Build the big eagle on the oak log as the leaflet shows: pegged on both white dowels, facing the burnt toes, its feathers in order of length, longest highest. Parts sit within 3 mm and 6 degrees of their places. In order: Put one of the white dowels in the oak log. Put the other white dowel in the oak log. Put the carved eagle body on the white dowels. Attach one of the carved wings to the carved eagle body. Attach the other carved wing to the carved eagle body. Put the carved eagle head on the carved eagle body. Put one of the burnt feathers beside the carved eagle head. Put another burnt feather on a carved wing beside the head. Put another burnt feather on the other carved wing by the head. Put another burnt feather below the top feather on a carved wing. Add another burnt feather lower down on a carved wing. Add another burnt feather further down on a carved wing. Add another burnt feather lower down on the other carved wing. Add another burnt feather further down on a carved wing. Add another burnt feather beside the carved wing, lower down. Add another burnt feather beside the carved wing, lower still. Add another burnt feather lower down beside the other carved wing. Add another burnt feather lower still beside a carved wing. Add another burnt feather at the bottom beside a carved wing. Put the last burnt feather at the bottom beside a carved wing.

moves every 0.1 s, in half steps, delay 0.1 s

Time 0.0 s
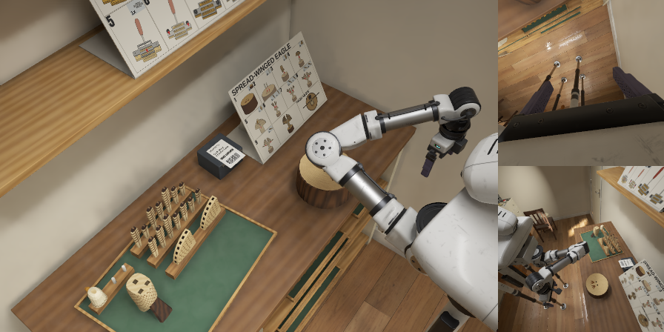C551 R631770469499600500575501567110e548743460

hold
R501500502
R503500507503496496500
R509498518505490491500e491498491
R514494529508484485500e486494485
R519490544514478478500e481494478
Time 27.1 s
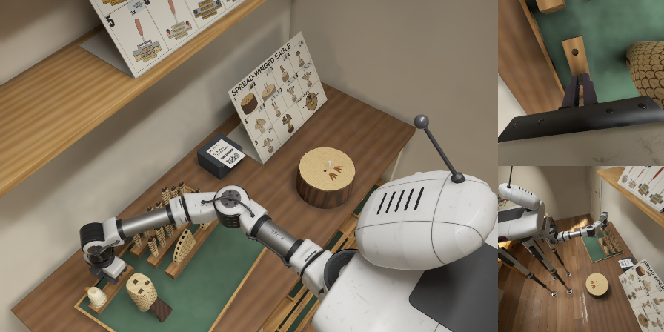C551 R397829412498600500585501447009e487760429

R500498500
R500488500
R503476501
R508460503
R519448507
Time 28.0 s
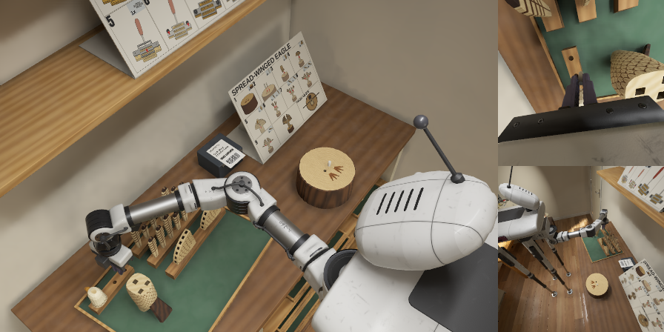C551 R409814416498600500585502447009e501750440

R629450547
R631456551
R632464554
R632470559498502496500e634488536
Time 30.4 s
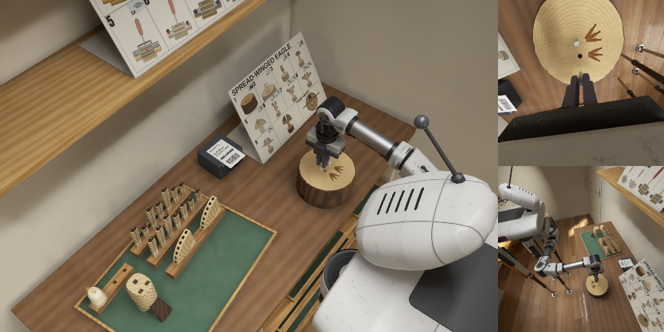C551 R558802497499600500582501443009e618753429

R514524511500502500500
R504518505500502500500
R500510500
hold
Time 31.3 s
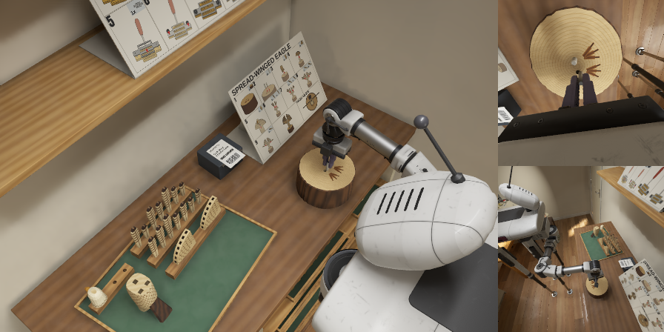C551 R561807499500600500582500442009e618755429

R493506503501500497500
R495506503
R498506501
R500506500
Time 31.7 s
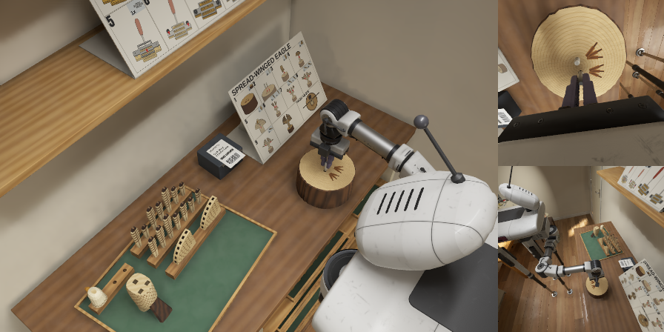C551 R560808499501600501582500442009e617755430

R500506500
R500506500
R500506500
R500506500
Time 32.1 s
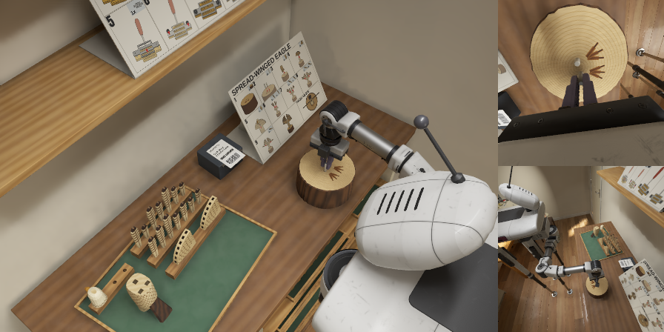C551 R560809499501600501582500443009e617755430

R501508502
R501510502
R501512502
R501512502
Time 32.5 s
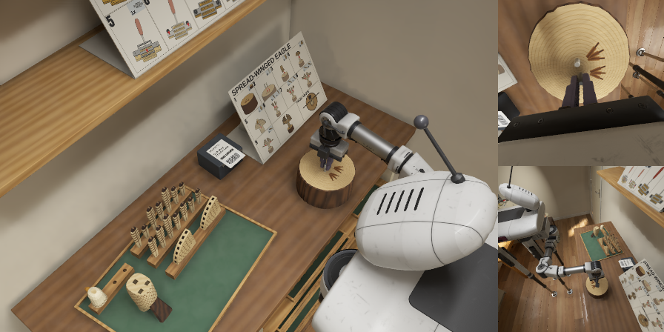C551 R559811499501600501582500443009e617756430

R501512502
R501512502
R501510502
R501508502
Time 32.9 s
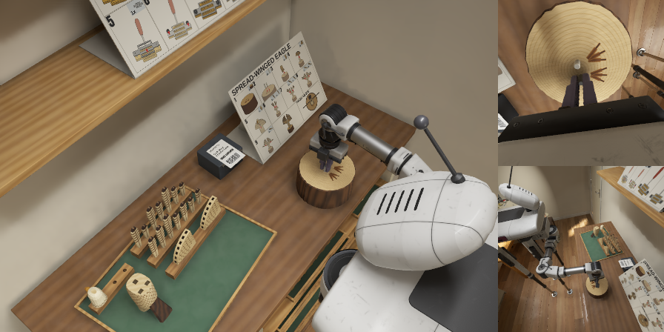C551 R559813499501600500582500443009e617757430

R501508502
R501508502
R500500500500500500500
hold
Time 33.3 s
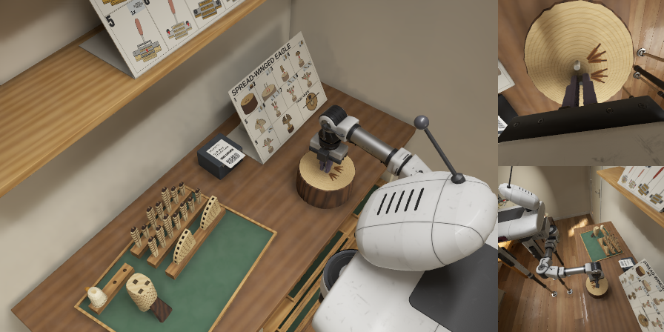C551 R559813499501600500582500443009e617758430

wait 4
R501500502500500500540
R501500502500500500540
R501500502502500499540
R501500502502500499540
R501500502500500500540
R500500500500500500540
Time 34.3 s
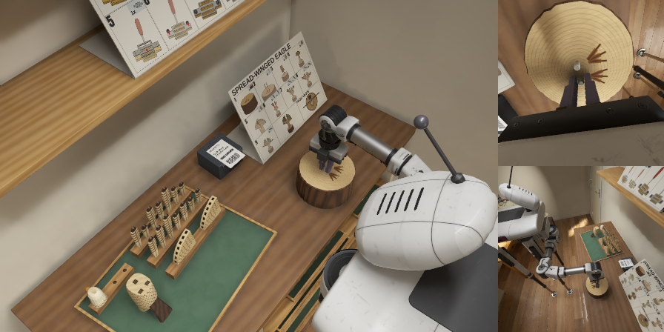C551 R560813500501600501582500442028e617757430

R499500498500500500540
R500500500500500500533
R500500500
hold
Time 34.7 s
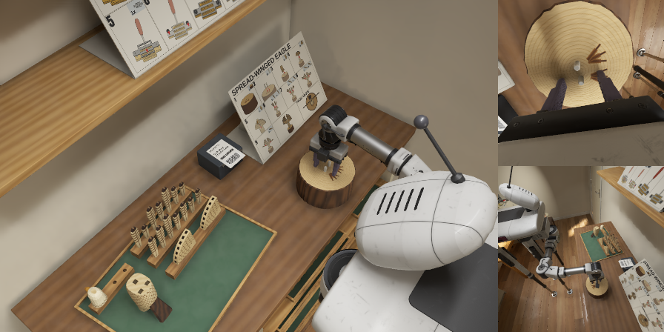C551 R560813500501600501582500443079e617757430

hold
hold
R500498500
R500488500
R499476498
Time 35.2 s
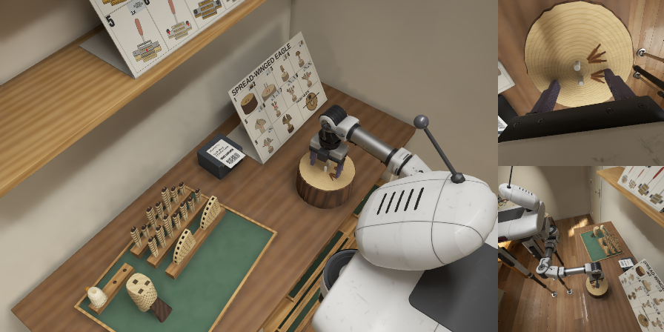C551 R560813499501600500582500443082e617757430

R492468493500498500500
R479464483500492500500
R457470470500484500500
R433480452500478500500
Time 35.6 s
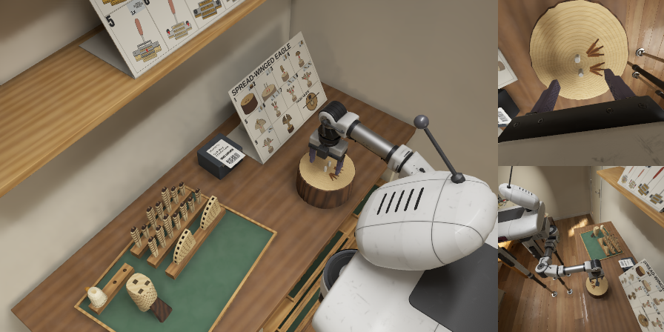C551 R557806497501600501584500446082e617753430

R412488436500470500500
R396492426500464500500
R389494420500462500500
R385496417498462501500
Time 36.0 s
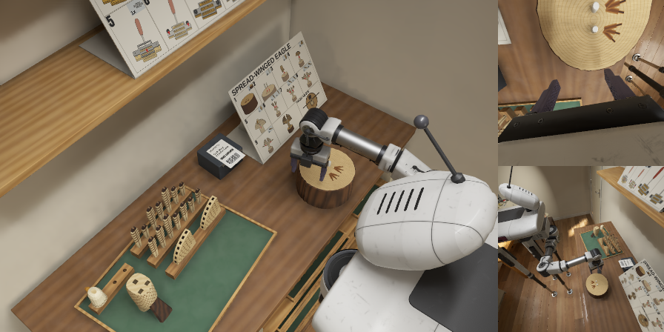C551 R537804483500600501594500466082e612752434

R385494417498462501500
R384494418500460500500
R383494416500460500500
R384494415498460501500
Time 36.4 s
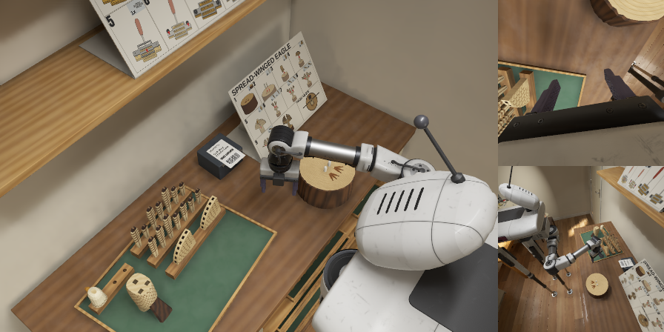C551 R510802464500600501600500497082e598750444

R385494417498462501500
R385494417498462501500
R383494416500462500500
R383496416501460502500
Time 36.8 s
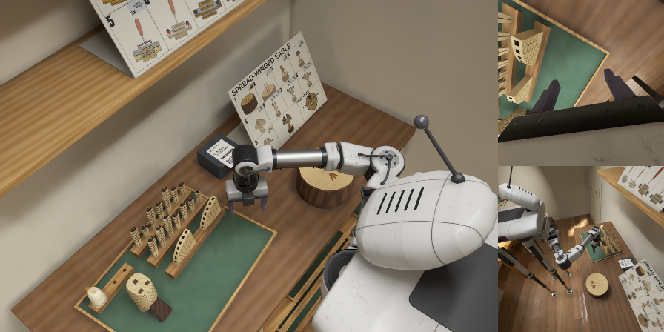C551 R489801448500600501598500521082e576747453

R384496418499460503500
R385496417498460501500
R385496417500462500500
R384496415500462500500
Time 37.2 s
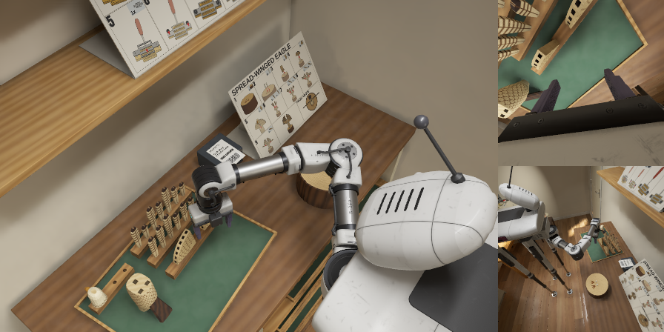C551 R465800431500600500588500548082e548746456

R383494416499460503500
R385494417499460503500
R389496420499462503500
R398498425500466500500
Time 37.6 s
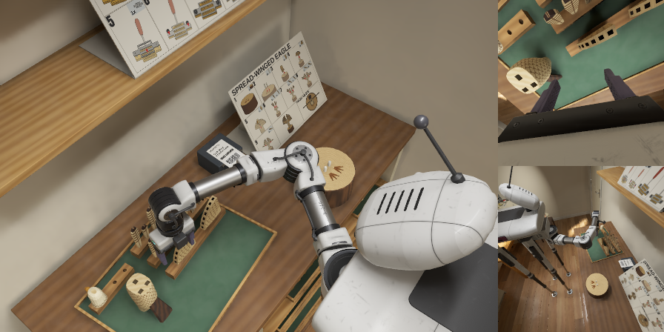C551 R441799413500600500571500571082e520746450

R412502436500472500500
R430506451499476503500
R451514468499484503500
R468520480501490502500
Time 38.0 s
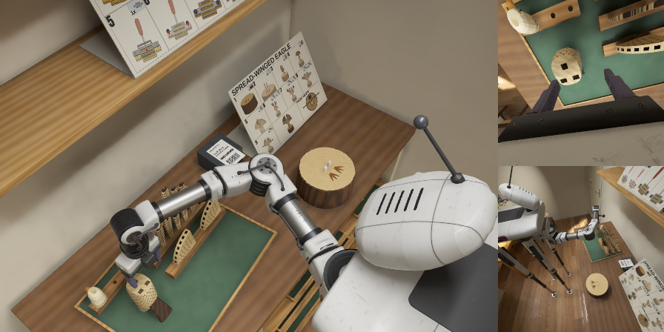C551 R424800401500600500555500583082e504747442

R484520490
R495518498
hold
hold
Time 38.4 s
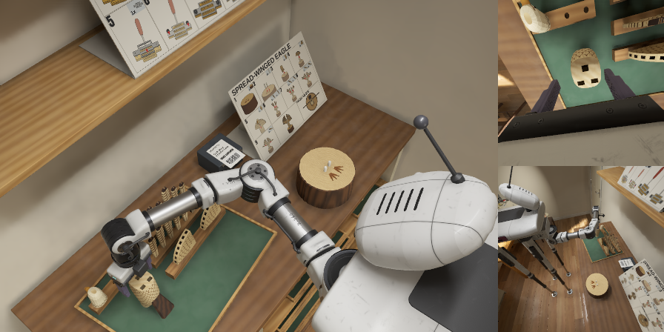C551 R421804399499600501553500585082e502749441

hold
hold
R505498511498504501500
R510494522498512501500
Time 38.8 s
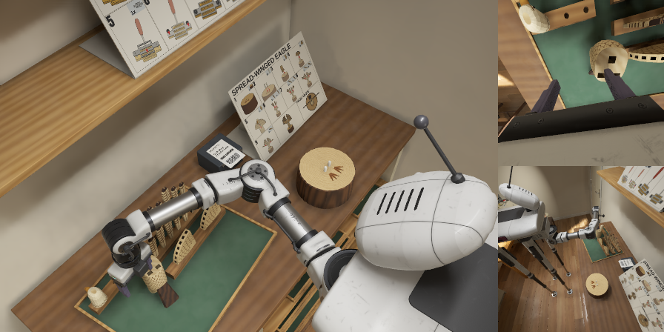C551 R422804400499600500554500584082e503749441

R518488538499522498500
R523486549499528498500e532502520
R522490551499528498500e534504521
R518500542498522501500e530500517
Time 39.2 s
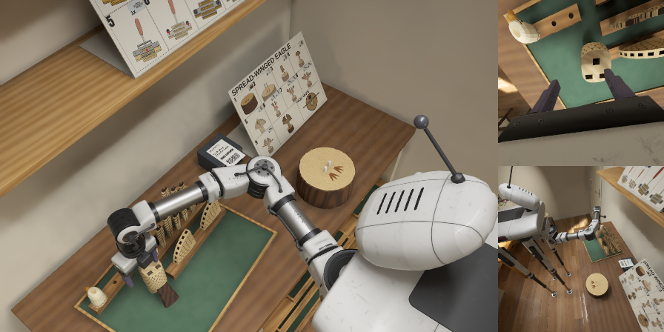C551 R426802409500600500568501574082e509749445

R509508524500514500500e518502509
R504514509
hold
hold
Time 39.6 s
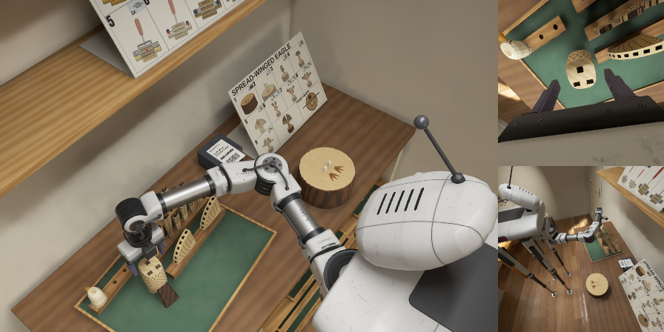C551 R427804412499600499572501569082e511750446

hold
R500520500
R500540500
R500554500
